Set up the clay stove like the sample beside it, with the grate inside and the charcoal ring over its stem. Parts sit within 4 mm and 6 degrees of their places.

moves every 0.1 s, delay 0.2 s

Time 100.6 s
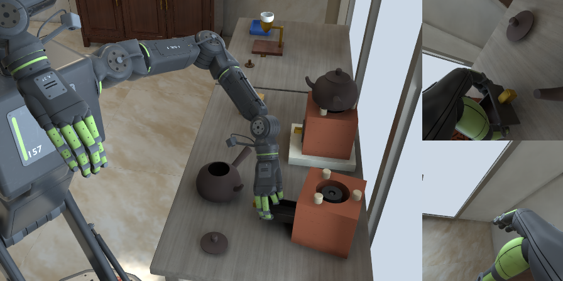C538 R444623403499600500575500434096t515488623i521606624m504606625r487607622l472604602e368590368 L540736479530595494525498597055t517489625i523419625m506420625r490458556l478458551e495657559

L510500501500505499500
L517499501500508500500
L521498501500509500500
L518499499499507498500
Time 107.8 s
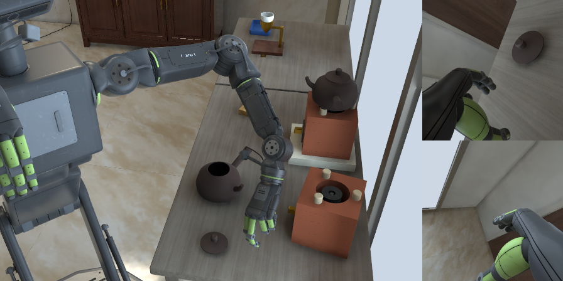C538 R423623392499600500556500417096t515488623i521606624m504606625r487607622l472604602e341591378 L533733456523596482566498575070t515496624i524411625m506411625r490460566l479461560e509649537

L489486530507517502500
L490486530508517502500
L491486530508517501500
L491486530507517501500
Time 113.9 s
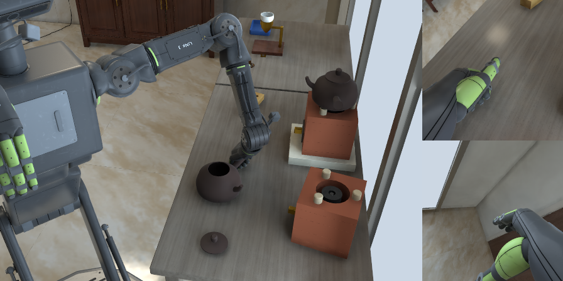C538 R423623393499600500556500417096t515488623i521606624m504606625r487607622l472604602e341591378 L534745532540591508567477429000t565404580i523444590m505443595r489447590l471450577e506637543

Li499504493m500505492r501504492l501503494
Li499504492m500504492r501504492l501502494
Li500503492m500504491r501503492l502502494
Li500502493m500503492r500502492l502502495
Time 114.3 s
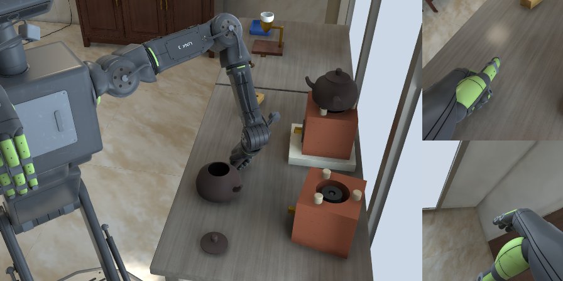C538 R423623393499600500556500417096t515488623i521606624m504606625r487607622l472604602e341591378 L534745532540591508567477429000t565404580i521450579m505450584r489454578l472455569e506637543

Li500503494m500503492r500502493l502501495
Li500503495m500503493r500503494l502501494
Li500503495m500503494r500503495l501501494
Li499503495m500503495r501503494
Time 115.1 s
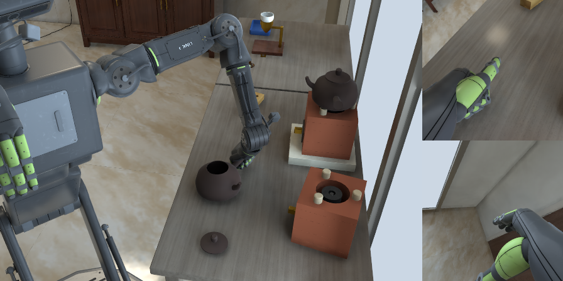C538 R423623393499600500556500417096t515488623i521606624m504606625r487607622l472604602e341591378 L534745532540591508567477429000t564404580i521457566m505458567r490460564l475458561e506637543

Li500500498m500500498r500502494
Li501499498r499502493
Li502499497m501499498r498501493
L499498500m501499498r498499492
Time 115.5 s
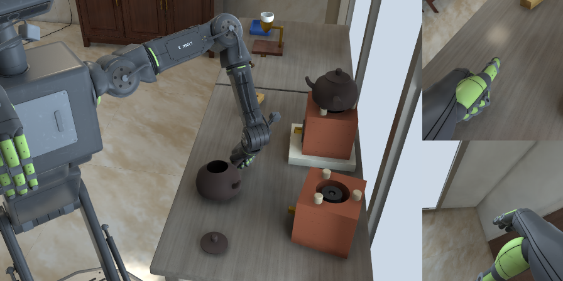C538 R423623393499600500556500417096t515488623i521606624m504606625r487607622l472604602e341591378 L534745532539592508567478429000t564405580i520458565m505460565r490463561l475458561e506637543

Li501499495m501499497
L499492500i500499495r501497495
L499482501
L498473501500499499500
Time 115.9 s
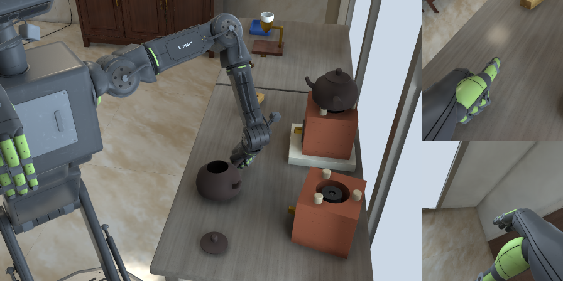C538 R423623393499600500556500417096t515488623i521606624m504606625r487607622l472604602e341591378 L534745532539592508567478429000t564405580i522458564m506460564r489465558l475458561e505636543

L494467502499497500500e489478509
R498499500 L489468505499493501500e488478509
L484473508499487501500
L481477510500484502500
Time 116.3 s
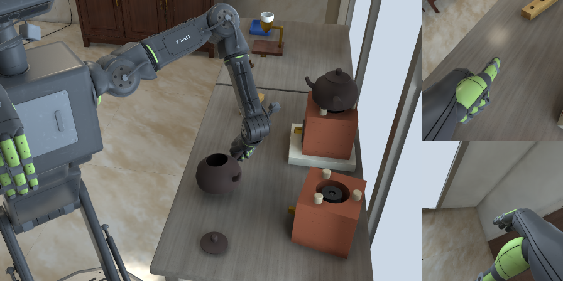C538 R423622393499600500556500417096t515488623i521606624m504606625r487607622l472604602e341591378 L533733533540591510569477432000t565405580i521458564m506460564r490465558l475458561e501627547

L479477511500482502500
L479477511499481502500
L480477510499481502500
L481477508499481502500
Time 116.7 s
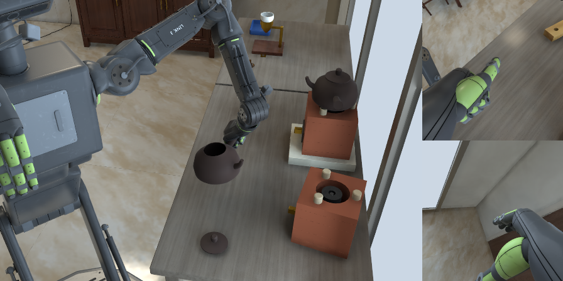C538 R423622393499600500556500417096t515488623i521606624m504606625r487607622l472604602e341590378 L525724538536591520584478450000t565405580i521458564m506460564r490465558l475458561e496618549

L482478505499482502500
L485479502499482501500
L487480499499481501500
L490481496499481502500
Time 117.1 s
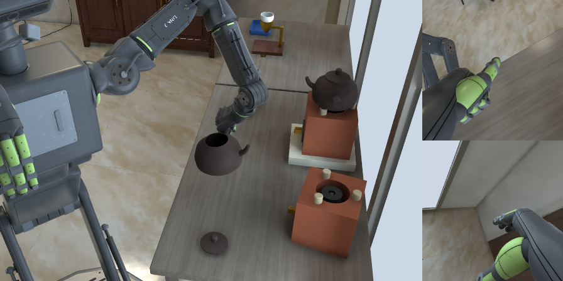C538 R423622393499600500556500417096t515488623i521606624m504606625r487607622l472604602e341590378 L517715541528592529595479476000t565405580i521458564m506460564r490465558l475458561e490611551

L492482493499481502500
L494484489498482501500
L496485486498482500500
L499486483499481501500
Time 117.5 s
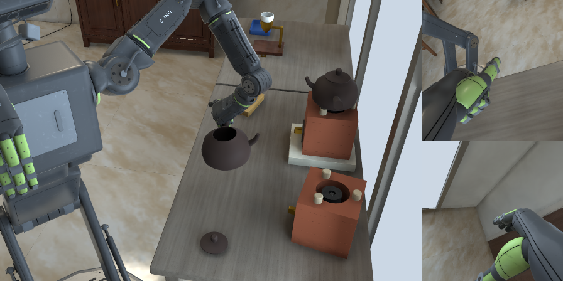C538 R423622393499600500556500417096t515488623i521606624m504606625r487607622l472604602e341590378 L512707540517592535598481504000t565405580i521458564m506460564r490465558l475458561e487608552

L501487480499481501500
L503489477498482500500
L505490474498482500500
L507491472498481500500
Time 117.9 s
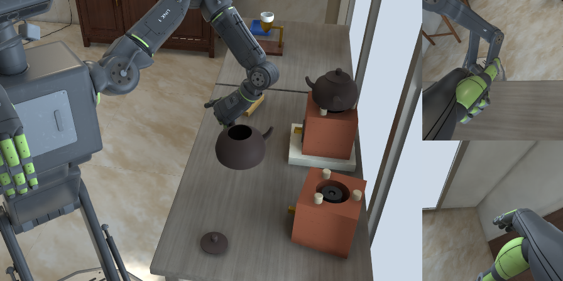C538 R423622393499600500556500417096t515488623i521606624m504606625r487607622l472604602e341590378 L512702532505592538593482531000t565405580i521458564m506460564r490465558l475458561e488609552

L509492470498481500500
L511493468498482500500
L512494466498482499500
L513495464498482499500
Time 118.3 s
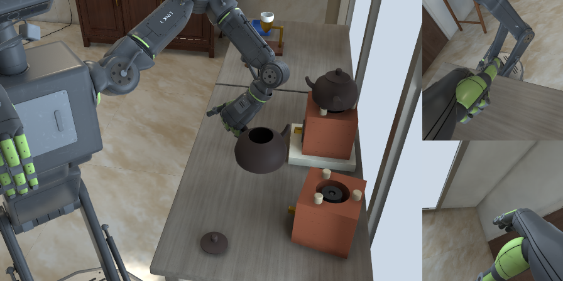C538 R423622393499600500556500417096t515488623i521606624m504606625r487607622l472604602e341590378 L516699519494593537581483556000t565405580i521458564m506460564r490465558l475458561e492614551

L513495464497481499500
L513495465497481499500
L514495465498482499500e510510493
L513495465498482499500
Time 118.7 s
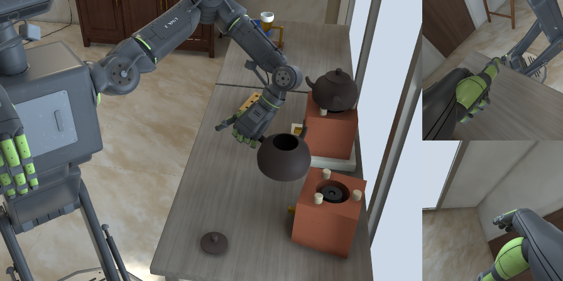C538 R423622393499600500556500417096t515488623i521606624m504606625r487607622l472604602e341590378 L521698504483593532562485577000t565405580i521458564m506460564r490465558l475458561e498620548

L513495465498481498500
L513495466498481498500
L513495466498482498500
L513495465498482498500
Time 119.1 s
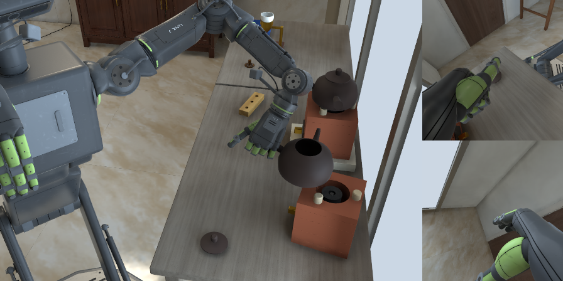C538 R423623392499600500556500417096t515488623i521606624m504606625r487607622l472604602e341591378 L528696488474593525538486591000t565405580i521458564m506460564r490465558l475458561e502625545

L513495464498481498500
L513495465499481498500
L514494465499482498500
L514494465498482498500
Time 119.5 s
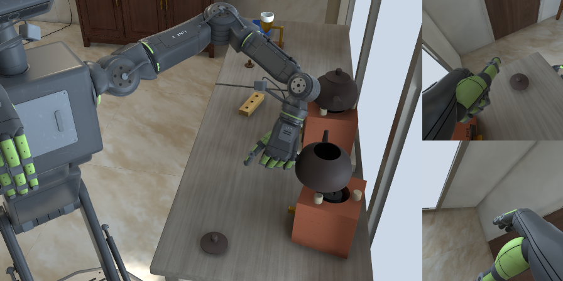C538 R423622393499600500556500417096t515488623i521606624m504606625r487607622l472604602e341591378 L534695472468594516511487599000t565405580i521458564m506460564r490465558l475458561e506634542

L513495467498481498500
L513494469499481498500
L513494470499482498500
L513494472499482498500
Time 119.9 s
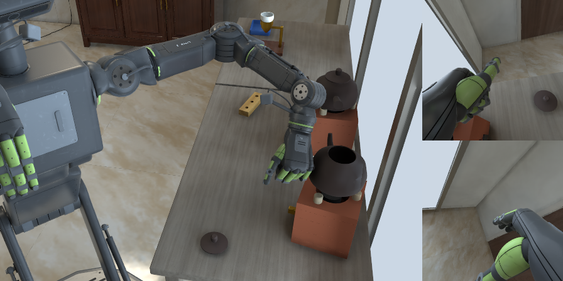C538 R423623392499600500556500417096t515488623i521606624m504606625r487607622l472604602e341591379 L540694457465594505483489598000t565405580i521458564m506460564r490465558l475458561e510646538

L513495474499481498500
L513495476499481497500
L513495479500481497500
L513495482500481498500
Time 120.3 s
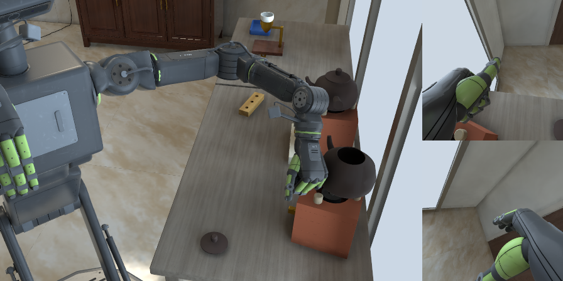C538 R423623392499600500556500417096t515488623i521606624m504606625r487607622l472604602e341591379 L547693445465593493456490589000t565405580i521458564m506460564r490465558l475458561e512655531

L512496484500481498500
L512496487500482498500
L512495490500482497500
L511496492500481497500
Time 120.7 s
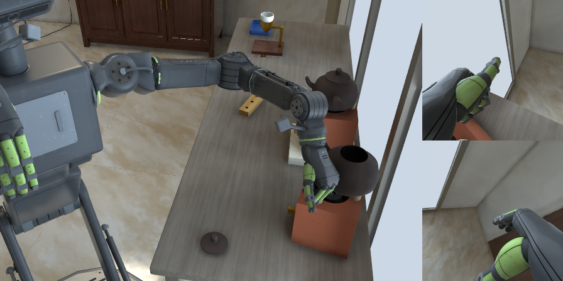C538 R423622392499600500556500417096t515488623i521606624m504606625r487607622l472604602e341590379 L553692437469594483433491574000t565405580i521458564m506460564r490465558l475458561e513659527

L511496495500481498500
L511497497500483498500
L509499499501485498500
L505504501501489498500
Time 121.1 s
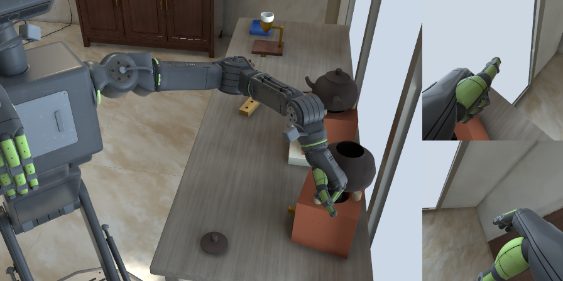C538 R423622393499600500556500417096t515488623i521606624m504606625r487607622l472604602e341590379 L559691433476594474415493552000t565405580i521458564m506460564r490465558l475458561e514660524

L502511502501494499500
L500512502502497499500
L499505501
hold
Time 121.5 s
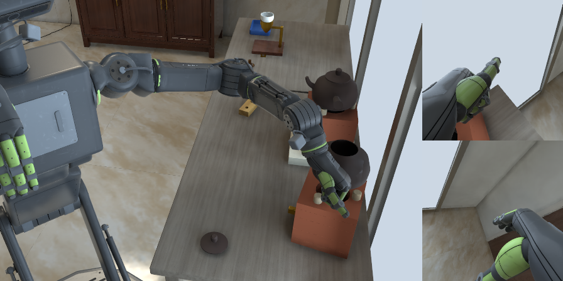C538 R423622393499600500556500417096t515488623i521606624m504606625r487607622l472604602e341590379 L562695433480594471409493540000t565405580i521458564m506460564r490465558l475458561e514661524

hold
hold
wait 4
L497507500502500499500
L496516499
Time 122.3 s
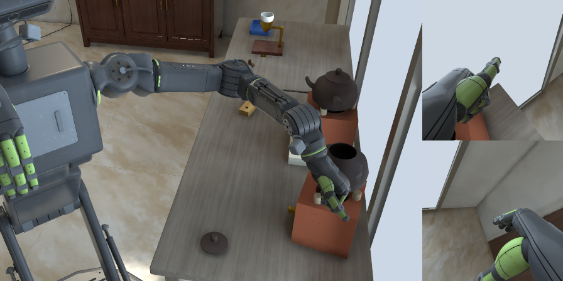C538 R423622393499600500556500417096t515488623i521606624m504606625r487607622l472604602e341590379 L562696433481594471408493540000t565405580i521458564m506460564r490465558l475458561e514661524

L496519499502500499500
L497515500
L498507500
hold
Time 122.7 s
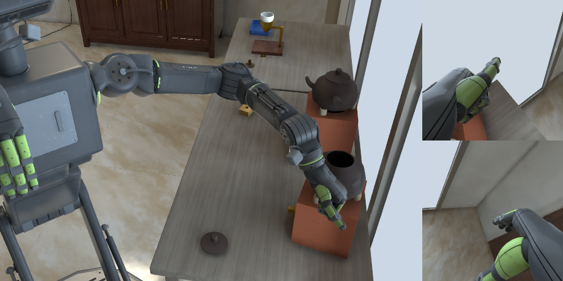C538 R423623392499600500556500417096t515488623i521606624m504606625r487607622l472604602e341590379 L561704433481594472408493539000t565405580i521458564m506460564r490465558l475458561e513663524

L498498501
hold
hold
hold
L499498501500500500500i501487520m499486523r498485523l496492512
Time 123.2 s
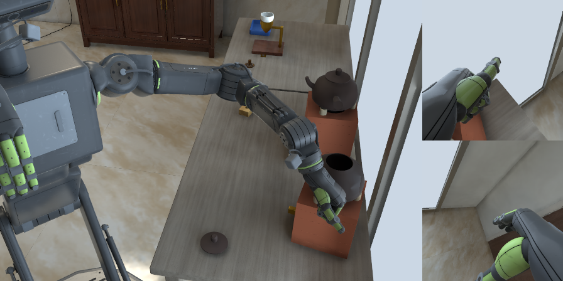C538 R423622393499600500556500417096t515488623i521606624m504606625r487607622l472604602e341590379 L561704433481594473408493539000t565405580i521458564m506460564r490465558l475458561e513663524

Li502447540m499443546r496448546l494463531
L499498501i504440538m499439543r496435544l495458529
L499499500i501469518m500466520r498462523l498478515
L500499500i499501501m501498501r500496502l501499500
L500498500i499513499m500510499r501513499l500509498
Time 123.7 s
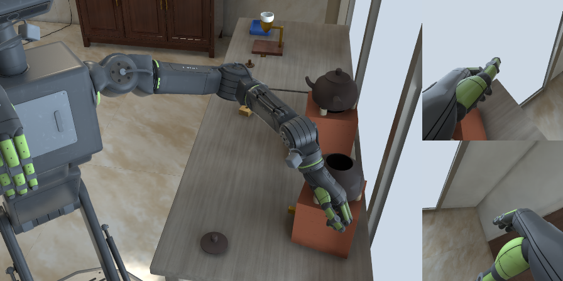C538 R423622393499600500556500417096t515488623i521606624m504606625r487607622l472604602e341590379 L561704433481594473408493539000t564405580i524408606m505407612r486412607l468423593e513663524

Li500507499m500506500
Lt500499500i500503499r500504499
L499498501l500501500
hold
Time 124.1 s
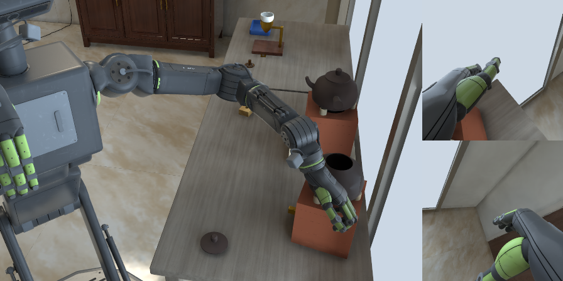C538 R423623393499600500556500417096t515488623i521606624m504606625r487607622l472604602e341590379 L562704433481594473408493539000t564405580i523419605m505415611r487421606l469431591e513664524

L499498501t501500500
Lt499500500
Lt499500500
Lt498499500
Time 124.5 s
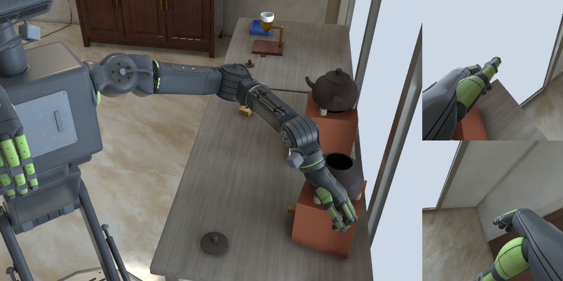C538 R423623392499600500556500417096t515488623i521606624m504606625r487607622l472604602e341590379 L562703433481594473408493539000t566405580i523419605m505416611r487422606l469431591e513663524

Lt499500500
L499495501t499501500
L501486503t500501500
L504476506
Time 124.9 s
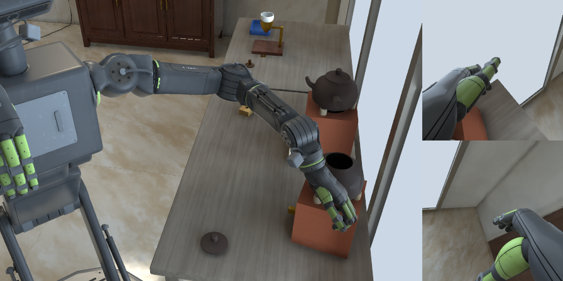C538 R423622393499600500556500417096t515488623i521606624m504606625r487607622l472604602e341590379 L562703433481594473408493539000t564404580i523419605m505416611r487422606l469431591e513663524

L505467509t501500500
L505463511
L505463511
L505467509
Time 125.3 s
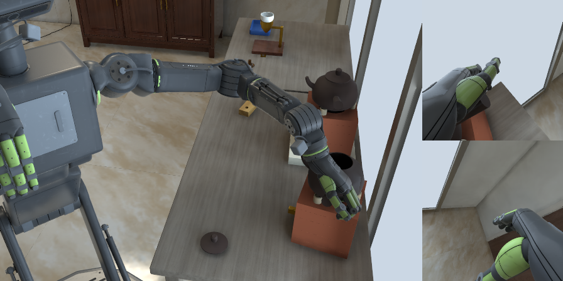C538 R423622393499600500556500417096t515488623i521606624m504606625r487607622l472604602e341590379 L564693436481594473408493539000t564405580i523419605m505416611r487422606l469431591e514659525

L504475507
L502484505
L499492502
hold
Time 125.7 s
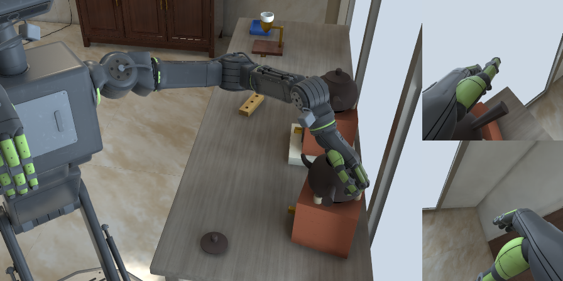C538 R423622393499600500556500417096t515488623i521606624m504606625r487607622l472604602e341590379 L566681440481594473408493539000t564404580i523419605m505416611r487422606l469431591e514657525

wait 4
L499499500
hold
hold
hold
Lt506507505i500498506m500499501
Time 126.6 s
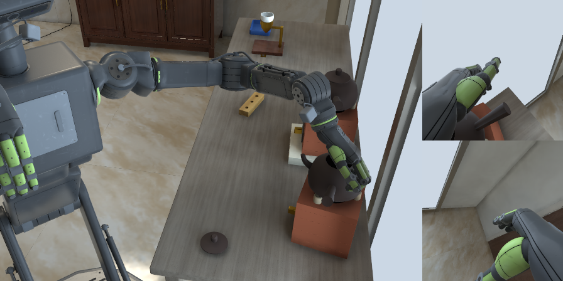C538 R423622393499600500556500417096t515488623i521606624m504606625r487607622l472604602e341590379 L567680440481594473408493539000t564404580i523419605m505416611r487422606l469431591e514657525

Lt512532521i500491515m500495505r500508497l500503499
Lt499563537i500481518m501487510r501525487l503515494
Lt464585539i501478512m501485511r503534471l507525482
Lt446572524i500490505m501487507r503528467l508525476
Lt452548506m501491503r502513476l509515479
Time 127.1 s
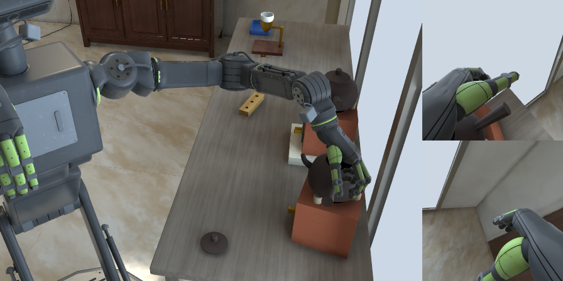C538 R423622393499600500556500417096t515488623i521606624m504606625r487607622l472604602e341590379 L567680440481594473408493539047t565463617i524399624m506403622r488447592l470447584e514657525

Lt475524497i500499500m500494502l505504488
Lt490511497m500497501r500501495l502501494
Lt496504498l501500496
Lt497501500l501500498
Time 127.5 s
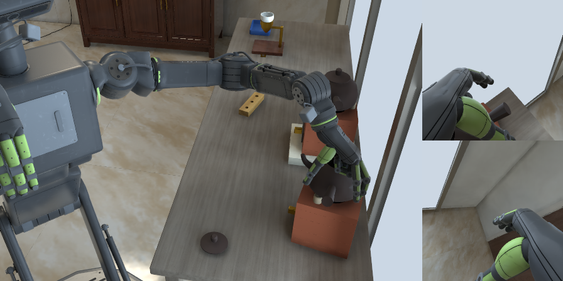C538 R423622393499600500556500417096t515488623i521606624m504606625r487607622l472604602e341590379 L567680440481594473408493539096t518511623i524395624m506393625r490460567l478461562e514657525

L498498500t499496501i500506501m500505500l500500498
L495495501500504499500t499484501i500512501m500512500
L491491502501508498500t500484501i500514500m500512500
L486488504502513498500t500487500i500512500m500512500
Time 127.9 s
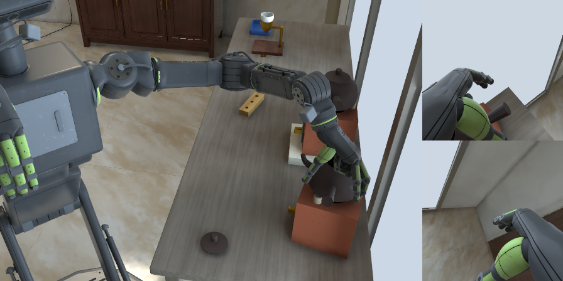C538 R423623392499600500556500417096t515488623i521606624m504606625r487607622l472604602e341590379 L566679440481594473409493542091t515507624i524401626m506399625r490460566l478461560e514656525

L482486504502516498500t500488500i500512500m500512500
L480488504502518497500t500485500i500513500m500512500
L479491505502519497500t500486500i500512500m500512500
L477494506502519497500t500489500i500512500m500512500
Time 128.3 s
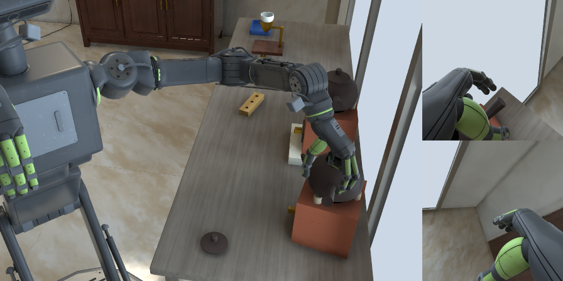C538 R423622393499600500556500417096t515488623i521606624m504606625r487607622l472604602e341590379 L559675442479596481421495561057t515488624i524418625m506415625r490460566l478461559e514654528

L475497506501518497500t500498500i500505500m500511500
L472502506501518497500t500498500i500504500m500505500
L470506507501518498500t500500499m500501500
L468512507501518498500t501489498i499507499m500504498r500499499l501499499
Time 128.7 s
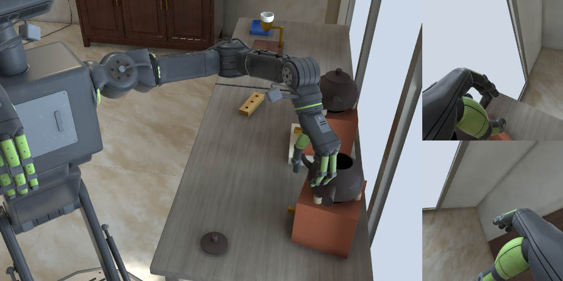C538 R423622393499600500556500417096t515488623i521606624m504606625r487607622l472604602e341590379 L549674444480597489440497580037t515479624i524428625m506428625r490460566l478461559e511649534

L466517508501518497500t500498500i500501500m500502500r500499500l501500500
L463523508501519497500t501490499i500505499m500506499r500500499l501500499
L461528508500519497500t499503501i501498500m500499501r500500501l500500501
L463530508500518497500
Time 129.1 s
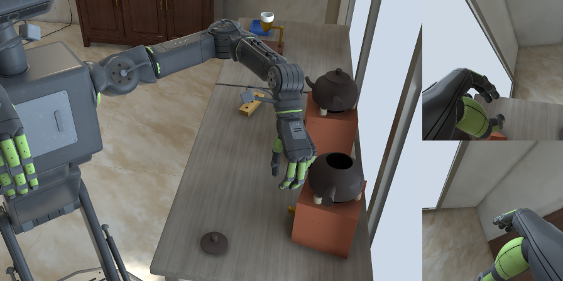C538 R423622393499600500556500417096t515488623i521606624m504606625r487607622l472604602e341591379 L535682447483598496465497594027t516473624i523432625m506431625r490460565l479461559e507637542

L466530508500518497500i500497501
L468529507499518497500
L471528506499518497500t500501500
L474528505499519497500
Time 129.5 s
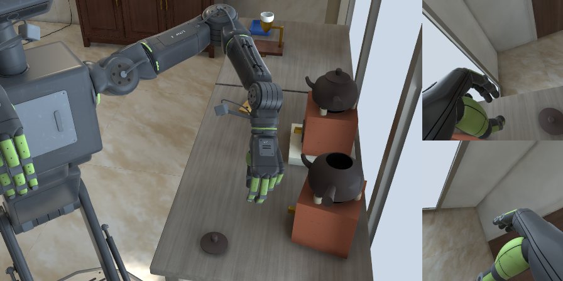C538 R423622393499600500556500417096t515488623i521606624m504606625r487607622l472604602e341590379 L520696451487599500492499600031t515476624i524430626m506430625r490460566l478461560e504631544

L475528505499519496500
L477527505499518496500
L479527505498518497500
L480527505498519497500
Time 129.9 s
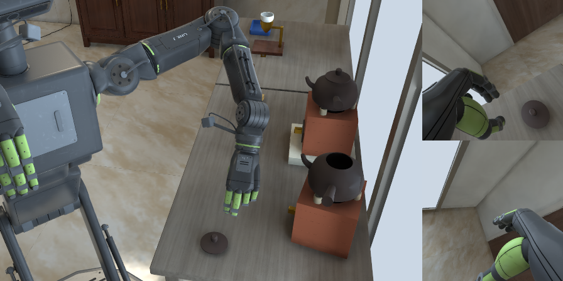C538 R423623393499600500556500417096t515488623i521606624m504606625r487607622l472604602e341590379 L510708453493600502519499598032t515476624i524430626m506430625r490460566l478461560e505634543

L482526504499518497500
L484524503499516497500
L487523503498514497500
L491521502499510498500
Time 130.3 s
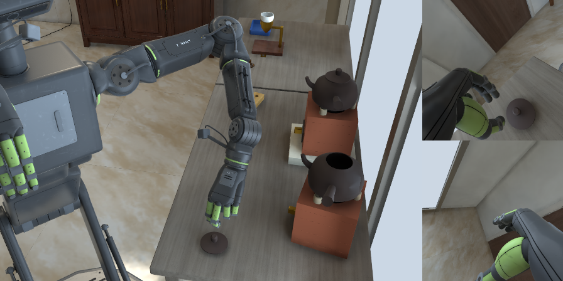C538 R423622393499600500556500417096t515488623i521606624m504606625r487607622l472604602e341590379 L503721454498600501545500589032t515476624i524430626m506430625r490460566l478461560e508641541

L495520502500506499500
L497513501
hold
hold
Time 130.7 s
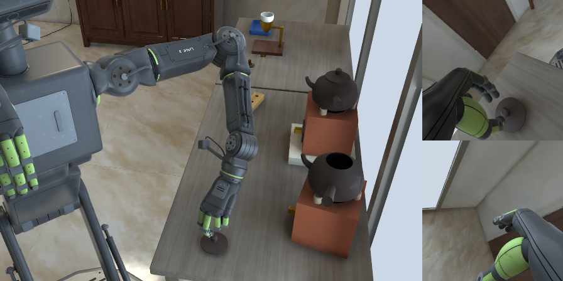C538 R423622393499600500556500417096t515488623i521606624m504606625r487607622l472604602e341590379 L501729455500600500554500584032t515476624i524430626m506430625r490460566l478461560e509646539

hold
hold
hold
L500498500
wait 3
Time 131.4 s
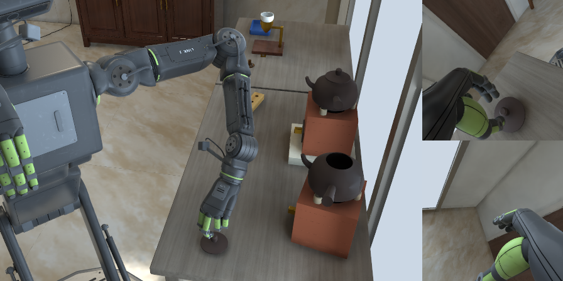C538 R423622393499600500556500417096t515488623i521606624m504606625r487607622l472604602e341590379 L501729455500600500554500584032t515476624i524430626m506430625r490460566l478461560e509646539

L499509498
L500519497
L499522498
L499519500
L498511500
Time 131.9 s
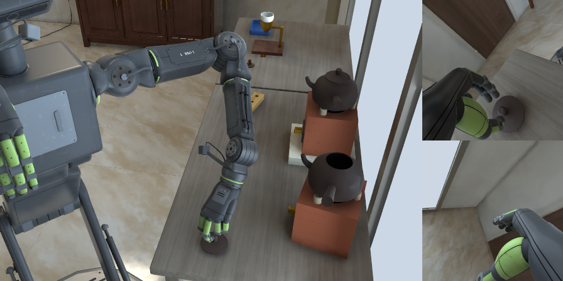C538 R423622393499600500556500417096t515488623i521606624m504606625r487607622l472604602e341590379 L502735454500600500554500584032t515476624i524430626m506430625r490460566l478461560e509651537

hold
hold
hold
Lt500495500i500507500m500506500
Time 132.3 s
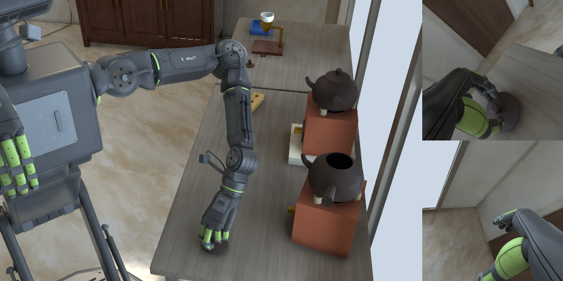C538 R423622393499600500556500417096t515488623i521606624m504606625r487607622l472604602e341590379 L501739454500600500554500584032t515476624i524430626m506430625r490460566l478461560e509653537

Lt500498500i500502500m500501500
Lt501493499i500504499m500503499r500500499l501500499
Lt500496500i500506500m500505500r500501500l501500500
Li500505500m500505500r500501500
